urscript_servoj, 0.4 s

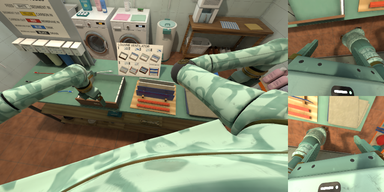R joints 66 -7 82 118 61 133 24, 258 -511 366, 0 0 -100, 0 -100 0, 110. L joints 66 35 -85 93 99 -98 45, 449 171 267, 1 0 -100, -68 -73 -1, 110. Torso joints 555. Base. Head -16 57. Camera 84 -19 779, 52 -15 -84, -27 -96 0
servoj([1.1463, -0.1141, 1.4293, 2.0516, 1.0674, 2.3299, 0.4233]) # right
rq_move(0) # right
servoj([1.1598, 0.6134, -1.4870, 1.6174, 1.7284, -1.7067, 0.7917]) # left
rq_move(0) # left
set_torso([0.555])
set_base([0.000, 0.000, 0.0000])
set_head([-0.2725, 1.0015])

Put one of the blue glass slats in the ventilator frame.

servoj([1.1451, -0.1174, 1.4263, 2.0505, 1.0670, 2.3302, 0.4281]) # right
servoj([1.1587, 0.6129, -1.4844, 1.6126, 1.7292, -1.7068, 0.7889]) # left
set_base([0.003, 0.004, -0.0199])
